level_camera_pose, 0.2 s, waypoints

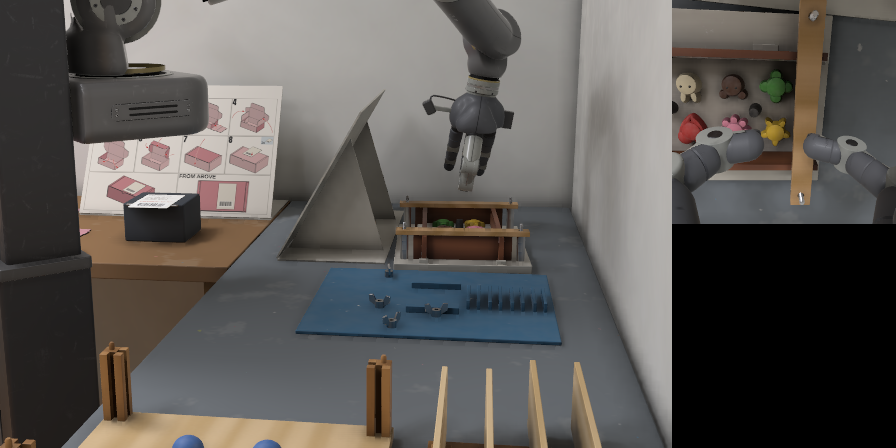R 238 348 1777, -15 99 5, 12 -3 99, 32, tips 0 -29 158, 30 122 159, 0 26 160, -30 122 159. Base. Camera 453, 0 23 97, 100 1 0
R560587694485599505512497599032t500500500i500500500m500500500r500500500 B500500500

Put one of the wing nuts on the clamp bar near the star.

R560587694485599505512497599067t500476518i500488509m500527518r500492507
